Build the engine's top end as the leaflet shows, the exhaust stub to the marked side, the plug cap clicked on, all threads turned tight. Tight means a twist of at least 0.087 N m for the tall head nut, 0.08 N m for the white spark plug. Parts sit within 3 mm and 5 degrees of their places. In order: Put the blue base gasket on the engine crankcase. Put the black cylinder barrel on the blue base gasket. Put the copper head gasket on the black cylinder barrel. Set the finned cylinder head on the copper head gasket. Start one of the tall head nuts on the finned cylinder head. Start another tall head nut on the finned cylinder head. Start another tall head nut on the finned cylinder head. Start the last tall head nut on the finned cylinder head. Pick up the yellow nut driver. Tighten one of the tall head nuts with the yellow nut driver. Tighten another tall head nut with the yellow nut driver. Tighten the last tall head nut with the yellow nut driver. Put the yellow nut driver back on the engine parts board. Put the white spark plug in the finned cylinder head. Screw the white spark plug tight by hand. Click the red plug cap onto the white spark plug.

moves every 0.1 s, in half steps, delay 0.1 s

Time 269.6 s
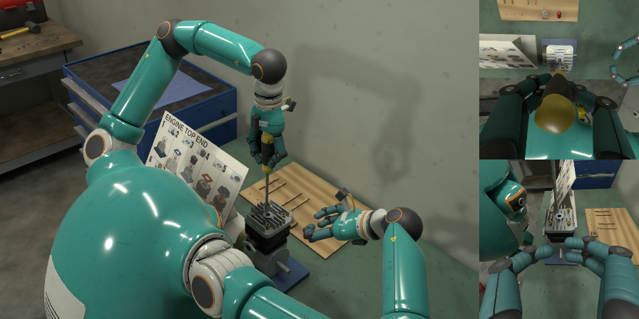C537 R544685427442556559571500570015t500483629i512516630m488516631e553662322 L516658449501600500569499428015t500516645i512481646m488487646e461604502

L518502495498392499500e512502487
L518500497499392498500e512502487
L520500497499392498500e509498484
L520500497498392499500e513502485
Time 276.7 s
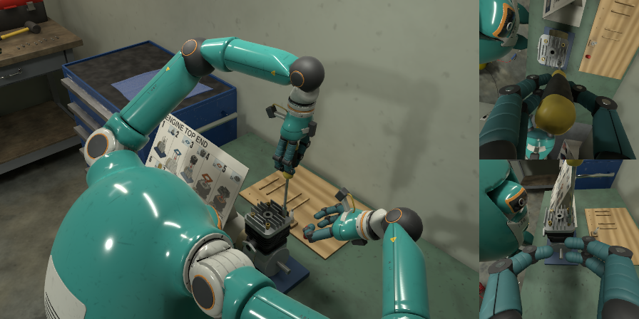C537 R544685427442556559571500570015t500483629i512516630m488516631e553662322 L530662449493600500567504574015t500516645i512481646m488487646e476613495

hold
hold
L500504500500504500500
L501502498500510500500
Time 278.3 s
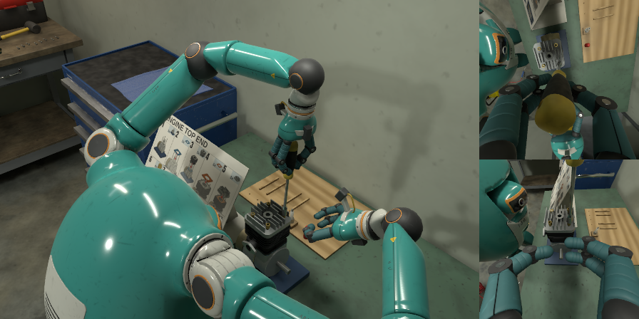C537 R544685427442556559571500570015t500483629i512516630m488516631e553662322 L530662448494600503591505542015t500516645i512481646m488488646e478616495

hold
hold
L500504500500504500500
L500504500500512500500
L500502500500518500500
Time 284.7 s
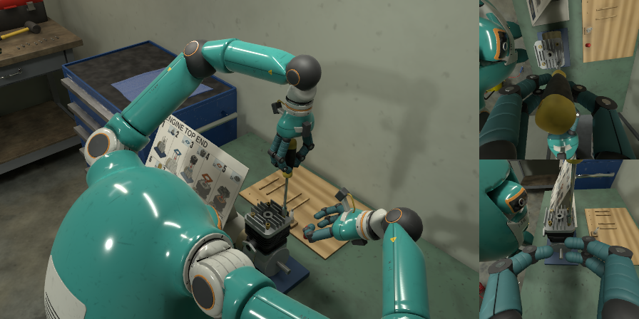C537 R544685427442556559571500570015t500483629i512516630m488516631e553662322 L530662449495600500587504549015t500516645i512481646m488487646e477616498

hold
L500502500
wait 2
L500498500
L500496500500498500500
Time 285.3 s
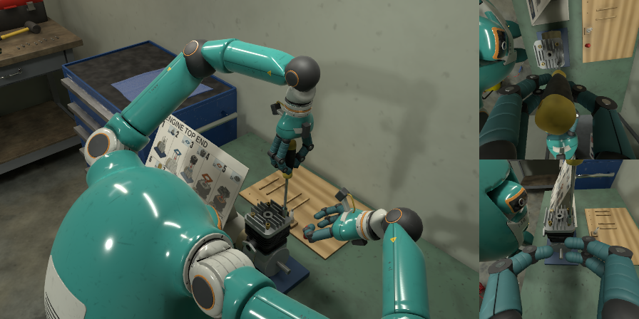C537 R544686427442556559571500570015t500483629i512516630m488516631e553662322 L530662449496600500587504550015t500516645i512481646m488487646e476616498

L500494500500484500500
L499496502500470500500
L499500502498474499500
L500502500498486499500
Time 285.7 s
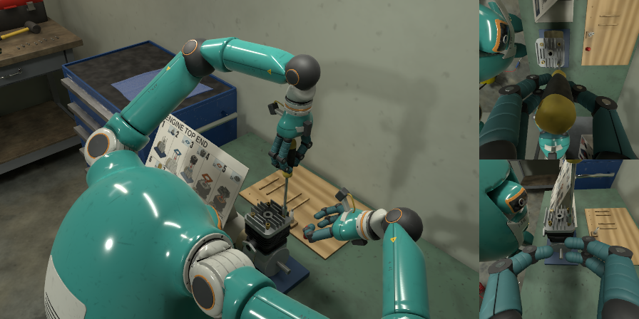C537 R544685427442556559571500570015t500483629i512516630m488516631e553662322 L530662449496600499579504561015t500516645i512481646m488487646e476615498

L500504500
L500506500
hold
hold
L500498500
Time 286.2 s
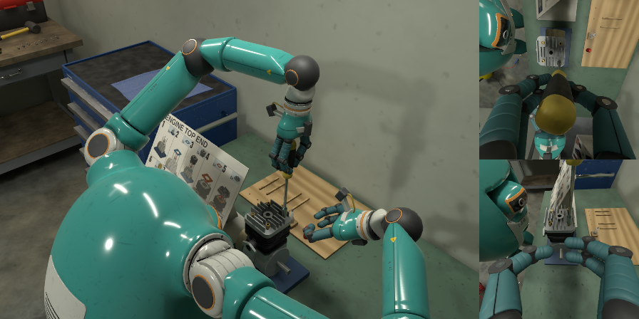C537 R544685427442556559571500570015t500483629i512516630m488516631e553662322 L530662449496600498577504564015t500516645i512481646m488487646e476615498

L500496500500498500500
L500494500500484500500
L499496502500470500500
L499498502500474500500
L500502500500486500500
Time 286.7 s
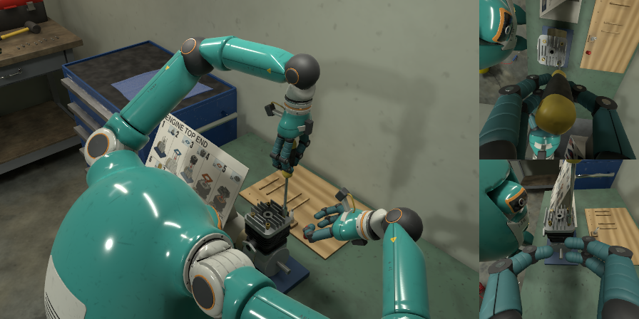C537 R544685427442556559571500570015t500483629i512516630m488516631e553662322 L530662449496600498569504572015t500516645i512481646m488487646e475614498

L500504500
L500506500
hold
hold
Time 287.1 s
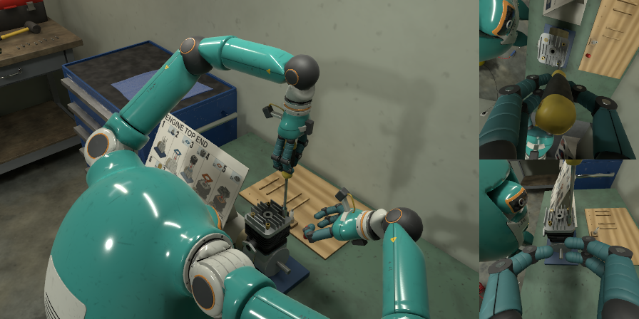C537 R544685427442556559571500570015t500483629i512516630m488516631e553662322 L530662449496600498564504576015t500516645i512481646m488487646e475614498

L500498500i500517493m500504499
L500496500500498500500
L500494500500484500500
L499496502500470500500
L499498502500474500500
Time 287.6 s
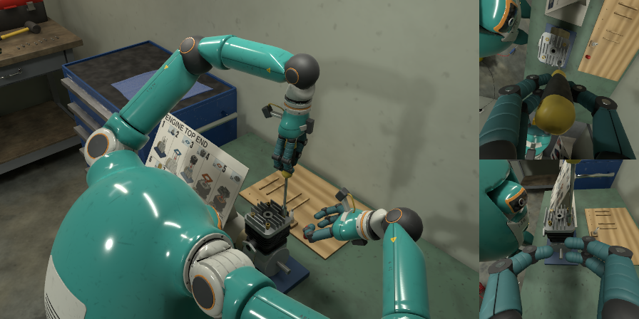C537 R544685427442556559571500570015t500483629i512516630m488516631e553662322 L530662449496600498558504581015t500516645i512481646m488487646e474613498

L499502502500486500500
L500504500
L500506500
hold
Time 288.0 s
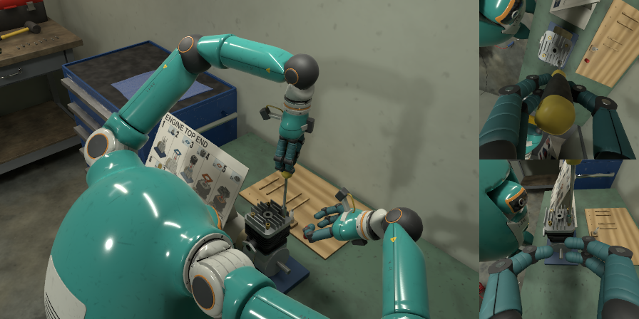C537 R544685427442556559571500570015t500483629i512516630m488516631e553662322 L530662450496600498550504586015t500516645i512481646m488487646e474612498

hold
L500500500
L500496500
L500492500
L500490500500498500500
L498490499500486500500
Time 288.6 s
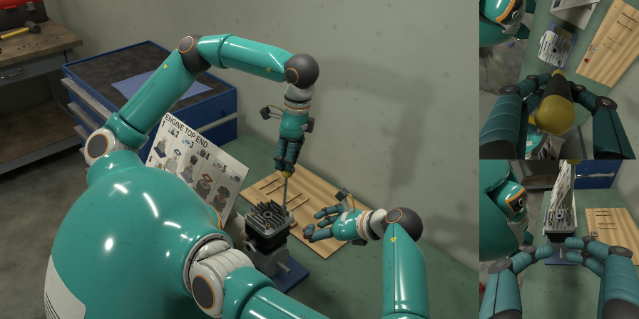C537 R544686427442556559571500570015t500483629i512516630m488516631e553662322 L530662450496600498550504586015t500516645i512481646m488487646e474612498

L498490499498474499500
L499492502498464499500
L499496502500458500500e483482493
L499498502500454500500
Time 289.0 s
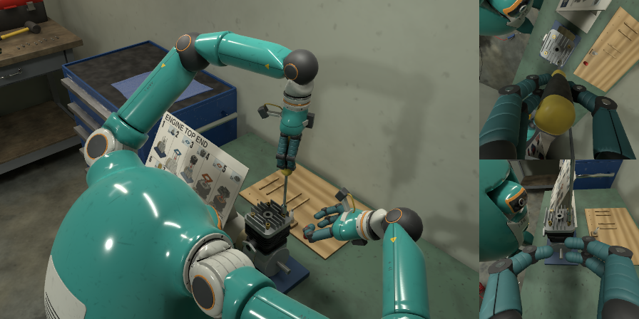C537 R544685427442556559571500570015t500483629i512516630m488516631e553662322 L529660450497600496535505594015t500516645i512481646m488487646e472611498

L498498501501456498500
L499500502500462500500
L499498502500472500500
L500500500498484499500
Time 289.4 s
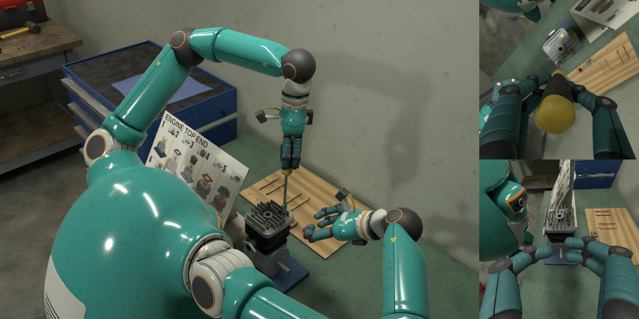C537 R544685427442556559571500570015t500483629i512516630m488516631e553662322 L529660450498600496504504600015t500516645i512481646m488487646e469607496

hold
hold
hold
R500502500
Re498488499 L501502502
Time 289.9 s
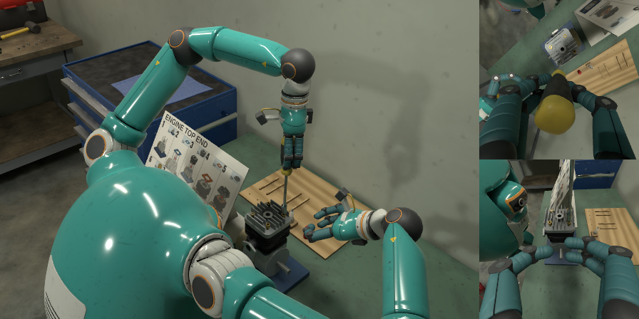C537 R544685427442556559571500570015t500483629i512516630m488516631e553662322 L529660450498600495497505600015t500516645i512481646m488487646e469607496

Re496472501
Re494458500 L500500500e497486495
Re493454502 Le497488495
Re491446502 Le494484492
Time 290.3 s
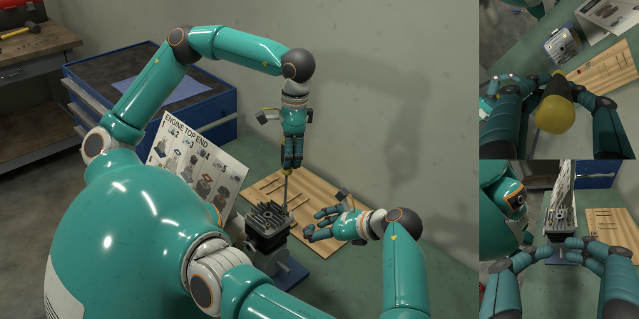C537 R544686427442556559571500570015t500483629i512516630m488516631e552658322 L529660450498600495497505600015t500516645i512481646m488487646e468606496

R500502500e492448506 L500502500
Re493456504
hold
L500498500
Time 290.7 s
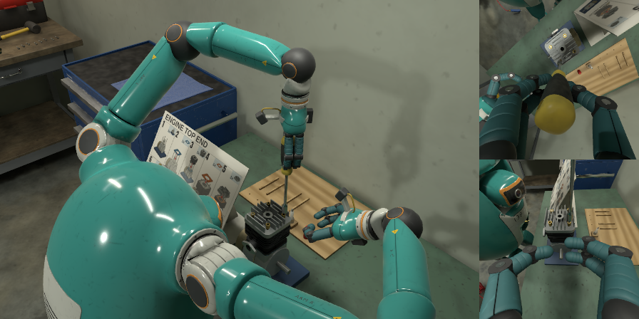C537 R544686427442556559571501570015t500483629i512516630m488516631e550647323 L529660450498600495497505600015t500516645i512481646m488487646e467603495

hold
hold
hold
L500498500502502501500
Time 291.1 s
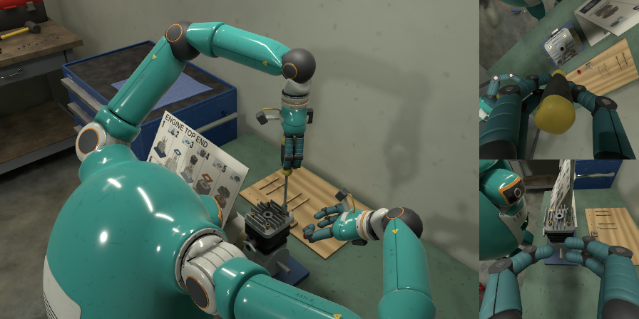C537 R544686427442556559571500570015t500483629i512516630m488516631e550646323 L529660450498600495497505600015t500516645i512481646m488487646e467603495

L500500500502506501500
L502502499502510501500
L502502499501514502500
L502502499501514502500
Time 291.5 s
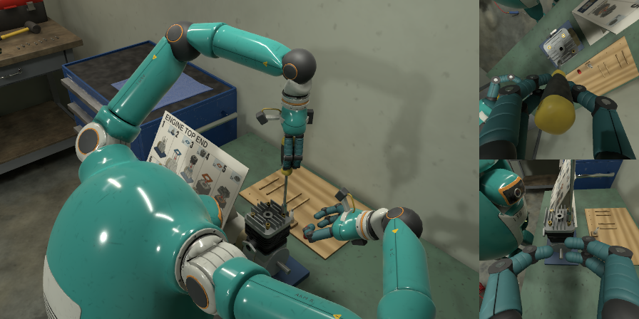C537 R544686427442556559571500570015t500483629i512516630m488516631e550646323 L529660450498600496501504600015t500516645i512481646m488487646e468603494

L502504499500510500500
L502504501500506500500
L500502500
hold
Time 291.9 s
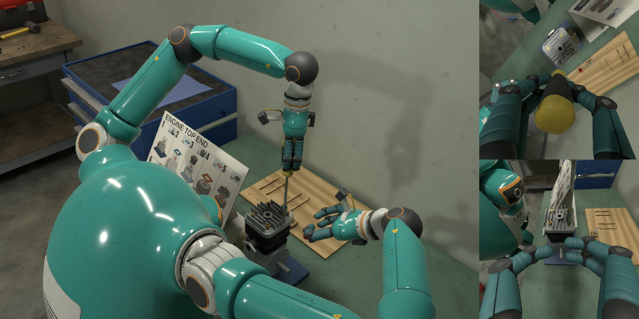C537 R544686427442556559571500570015t500483629i512516630m488516631e550646323 L530661450497600497508504600015t500516645i512481646m488487646e469604494

L500500500
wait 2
L500502500
L500504500
L500504500
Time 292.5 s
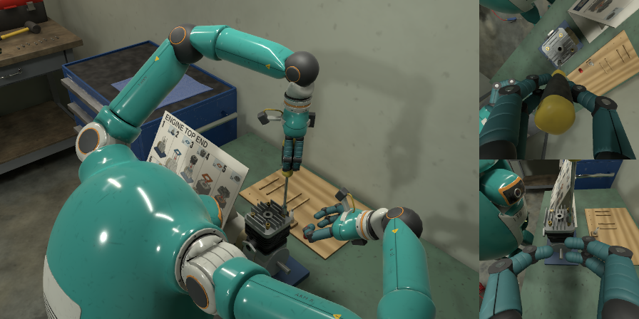C537 R544685427442556559571500570015t500483629i512516630m488516631e550646323 L530661450496600497509503600015t500516645i512481646m488487646e469604494

L500502500
L500502500
L500502500
L500504500
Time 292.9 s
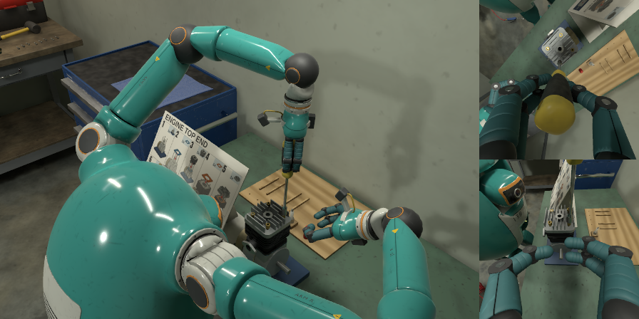C537 R544685427442556559571500570015t500483629i512516630m488516631e550646323 L530662450496600497509503600015t500516645i512481646m488487646e469605494

hold
hold
L500504500
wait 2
L500504500500504500500
L500504500500510500500
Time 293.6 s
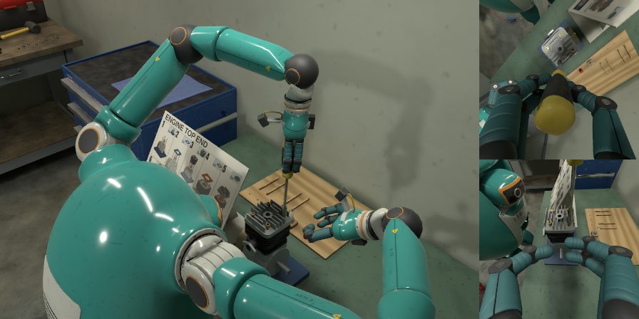C537 R544686427442556559571500570015t500483629i512516630m488516631e550646323 L530662450497600497509504600015t500516645i512481646m488487646e470605494

L498504499500512500500
L499504498500512500500
L501504498502512501500
L501504498502512501500
